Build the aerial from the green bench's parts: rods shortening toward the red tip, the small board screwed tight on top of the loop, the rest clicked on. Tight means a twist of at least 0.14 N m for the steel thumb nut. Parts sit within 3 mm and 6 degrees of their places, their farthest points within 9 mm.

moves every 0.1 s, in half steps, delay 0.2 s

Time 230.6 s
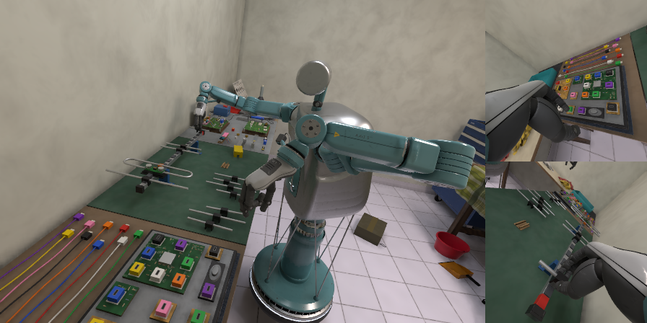C525 R456614584500600500480500402012t515533624i523560626m507560625e526580604 L519587373500600500584500554021t515478624i515428625m507457574e611541367

hold
R500504500496502500500
R502508499494502500500
R502514499496500500500
R501516497497500499500
R499518498
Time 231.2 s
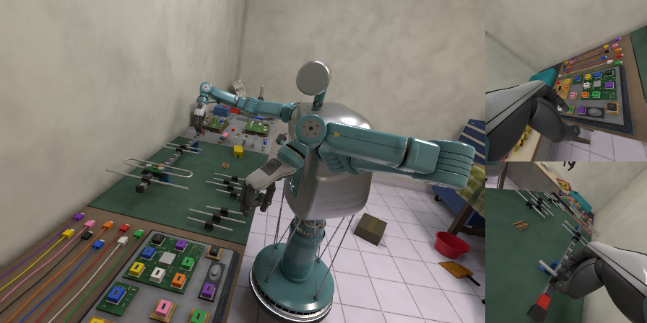C525 R456616584500600498480498402012t515533624i523560626m507560625e526581604 L519587373500600500584500554021t515478624i515428625m507457574e611541367

R500518500498500501500
R500512500
Rt502516495i499491497m499492497
R500504500t500506499i500497499m500497499
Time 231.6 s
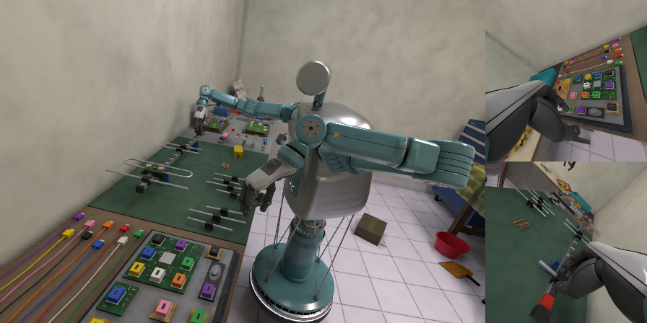C525 R456619584500600496480496402012t515533624i523560626m507560625e526582604 L519586373500600500584500554021t515478624i515428625m507457574e611541367

Rt500499500i500501500m500501500
Rt500499500i500501500m500501500
Rt500498500i499502500m500502500
Rt500497500i499502500m500502500
